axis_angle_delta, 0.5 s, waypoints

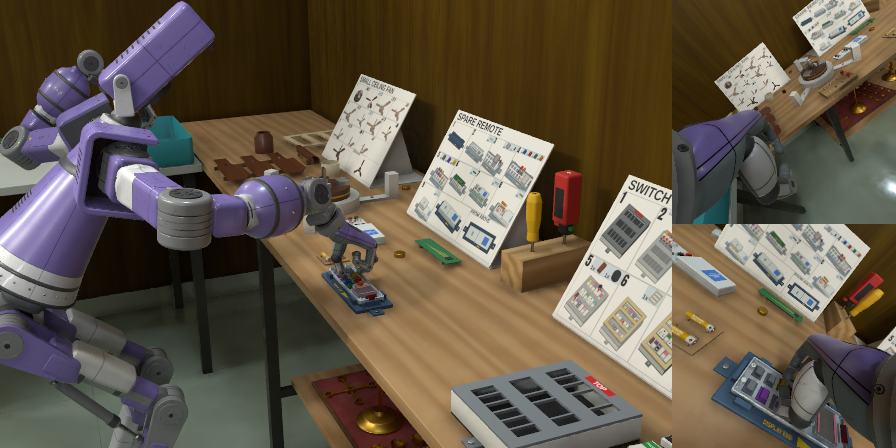R 517 -375 18, -1 0 -100, 100 -1 -1, 1, tips 18 34 106, 18 57 107, 7 44 64, -10 42 57. L 199 440 202, 0 0 -100, -100 9 0, 8, tips 18 -30 106, 18 -64 108, 6 -43 74, -10 -41 66. Base. Camera -70 -1825 696, 33 88 -34, 93 -36 -3

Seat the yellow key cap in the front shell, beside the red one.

right position: 0.0 0.0 0.9; gripper: 0.0; thumb: 0.0 0.6 -0.3; index: 0.1 -0.8 -0.4; middle: 0.0 0.1 -0.1; ring: 0.0 0.1 -0.1
left position: 0.0 0.0 0.0; gripper: 0.8; thumb: 0.0 0.0 0.0; index: 0.0 0.0 0.0; middle: 0.0 0.0 0.0; ring: 0.0 0.0 0.0
base: 0.0 0.0 0.0
